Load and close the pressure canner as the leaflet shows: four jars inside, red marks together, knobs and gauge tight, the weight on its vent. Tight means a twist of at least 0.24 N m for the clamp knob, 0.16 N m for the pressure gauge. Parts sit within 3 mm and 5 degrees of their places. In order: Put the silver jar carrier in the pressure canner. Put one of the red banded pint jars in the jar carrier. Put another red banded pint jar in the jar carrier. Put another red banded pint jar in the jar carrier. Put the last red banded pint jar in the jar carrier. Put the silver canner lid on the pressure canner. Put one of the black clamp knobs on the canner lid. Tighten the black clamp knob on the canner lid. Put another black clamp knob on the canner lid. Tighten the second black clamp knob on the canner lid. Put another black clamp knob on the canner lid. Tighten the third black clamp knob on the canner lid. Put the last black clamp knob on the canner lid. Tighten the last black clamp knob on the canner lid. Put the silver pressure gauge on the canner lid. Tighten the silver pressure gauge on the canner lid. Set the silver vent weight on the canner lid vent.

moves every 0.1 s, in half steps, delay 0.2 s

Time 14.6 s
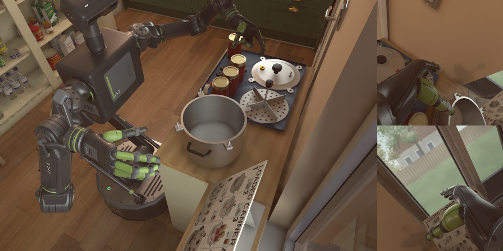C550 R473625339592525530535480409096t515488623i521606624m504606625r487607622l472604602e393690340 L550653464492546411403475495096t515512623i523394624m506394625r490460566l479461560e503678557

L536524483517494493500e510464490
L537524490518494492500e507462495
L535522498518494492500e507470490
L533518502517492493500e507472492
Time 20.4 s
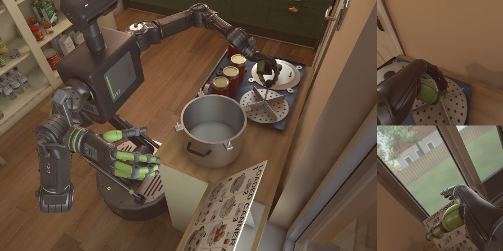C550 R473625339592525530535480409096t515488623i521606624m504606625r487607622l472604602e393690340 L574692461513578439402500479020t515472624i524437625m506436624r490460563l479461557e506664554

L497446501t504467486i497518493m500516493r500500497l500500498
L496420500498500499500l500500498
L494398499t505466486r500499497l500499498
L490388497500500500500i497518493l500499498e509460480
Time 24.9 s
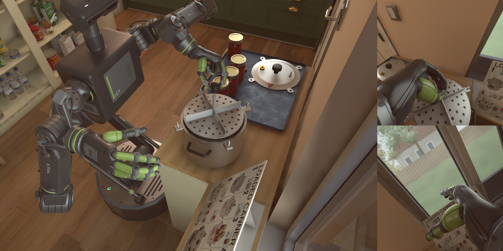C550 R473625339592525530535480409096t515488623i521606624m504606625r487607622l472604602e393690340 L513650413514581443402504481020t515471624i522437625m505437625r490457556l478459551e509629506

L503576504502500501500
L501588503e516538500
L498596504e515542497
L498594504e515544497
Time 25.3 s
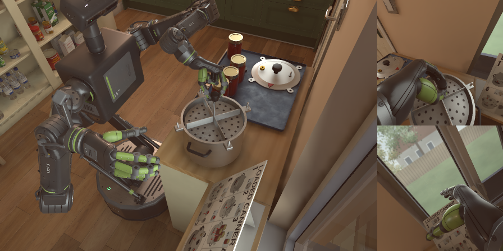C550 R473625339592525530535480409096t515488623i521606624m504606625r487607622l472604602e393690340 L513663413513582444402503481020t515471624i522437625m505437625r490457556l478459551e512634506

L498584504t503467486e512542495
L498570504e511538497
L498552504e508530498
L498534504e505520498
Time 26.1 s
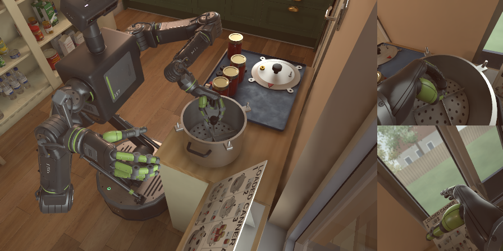C550 R473625339592525530535480409096t515488623i521606624m504606625r487607622l472604602e393690340 L513691413513582444402503481020t514471624i522437625m505437625r490457556l478459551e516649504

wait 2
L499498502t501482495i499510497m501508497
Lt500501500i500501500m500501500
Lt500502500i500498500m500498500
Lt500504500i499496500m499496500
Lt500509500i500489500m500489500r500501502l500501502
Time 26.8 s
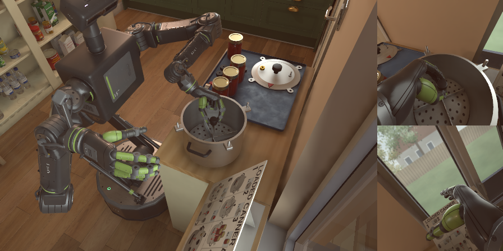C550 R473625339592525530535480409096t515488623i521606624m504606625r487607622l472604602e393690340 L513692413513582444402503481022t514473624i523436626m505436625r490457556l478459551e516649504

Lt501514500i500485499m501484500r501503503l500501504
Lt501510500i501489499m501489500r500502506l500501503
Lt501504500i501495500r500501504l501501505
hold
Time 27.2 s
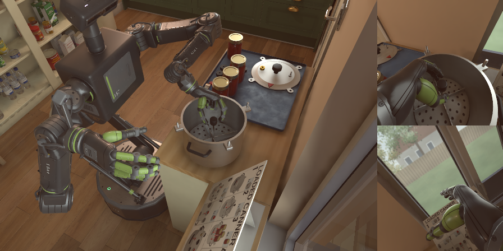C550 R473625339592525530535480409096t515488623i521606624m504606625r487607622l472604602e393690340 L513692413513582444402503481047t515484624i522423625m505422625r490459558l478460554e516649504

Lr500500502l501501504
Lr500500502l500500502
Lr500500502
Lm501500500r500500502l500500501
Lr500500502
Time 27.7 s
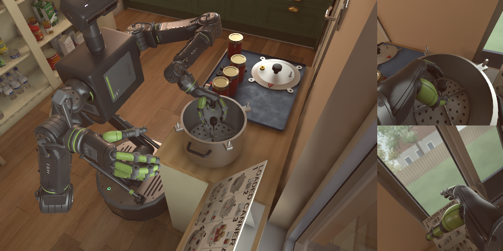C550 R473625339592525530535480409096t515488623i521606624m504606625r487607622l472604602e393690340 L513692413513582444402503481050t515486624i523421626m506420625r490460564l478461559e516649504

Lr500500502
L500488504t500512500i500488500m500488500
L500466504t500517500i500483500m500483500
L501440510500502500500e494466515
L505416521501504498500e490454527
L509406539502504496500e490456544
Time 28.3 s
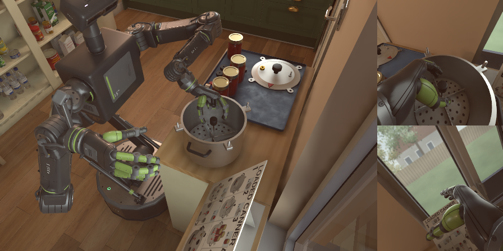C550 R473625339592525530535480409096t515488623i521606624m504606625r487607622l472604602e393690340 L513689413513582444402503481070t515495625i523410626m507410625r490460566l478461560e516648505

L513410560505506496500e489462567
L519426578507510492500e487474586
L523446592509512487500e485490599
L525466600511512483500e481504606
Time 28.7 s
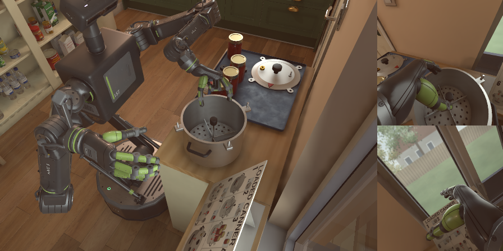C550 R473625339592525530535480409096t515488623i521606624m504606625r487607622l472604602e393690340 L515671421513583445401506484084t515503624i523404626m507404625r490460566l478461560e514639515

L526478607513512480500e475516614
L524488606514512478500e468526614
L524498606515512476500e458536611
L525502609516512475500
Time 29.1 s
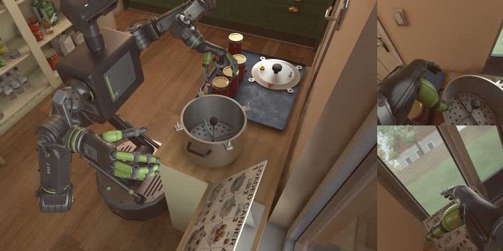C550 R473625339592525530535480409096t515488623i521606624m504606625r487607622l472604602e393690340 L521662442519585450402519494084t515503624i523404626m507403625r490460566l478461560e509639538

L525502609518510476500
L523500608519510478500
L526502607519512481500
L526502607519512481500
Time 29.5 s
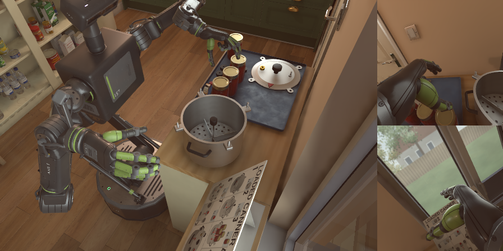C550 R473625339592525530536480409096t515488623i521606624m504606625r487607622l472604602e393690340 L528662465531585458407537506084t515503624i523404626m507403625r490460566l478461560e498649562

L526502607520512484500
L526502607523514487500
L526502607524514493500
L527502606525514500500
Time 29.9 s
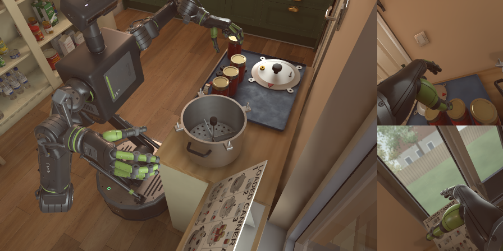C550 R473625339592525530536480409096t515488623i521606624m504606625r487607622l472604602e393690340 L534663488539586467414547520084t515503624i523404626m507403625r490460566l478461560e479661581

L530502605525516509500e464526512
L531502603525518513500
L531504603524518518500
L531512599524516522500
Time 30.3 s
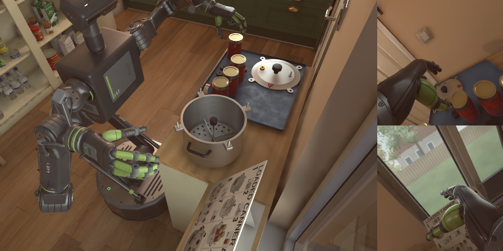C550 R473625339592525530535480409096t515488623i521606624m504606625r487607622l472604602e393690340 L540663512537591479418542538084t515503624i523404626m507403625r490460566l478461560e466669587

L530516596524516527500
L528528590521514529500
L528544588517512527500
L523558574513510523500
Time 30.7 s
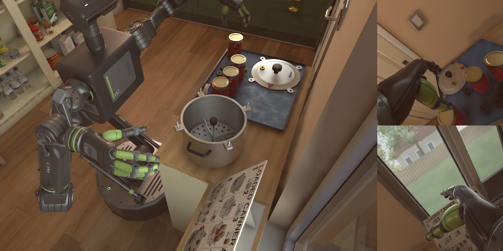C550 R473625339592525530535480409096t515488623i521606624m504606625r487607622l472604602e393690340 L547666534520598492419521554084t515503624i523404626m507403625r490460566l478461560e467668587

L515568552509506516500
L507560529
L502540513504500502500
L501520503
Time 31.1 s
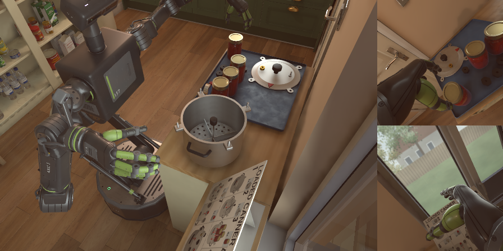C550 R473625340592525530535480409096t515488623i521606624m504606625r487607622l472604602e393690340 L552678550502600500421501561084t515503624i523404626m507403625r490460566l478461560e470666586

hold
hold
hold
hold
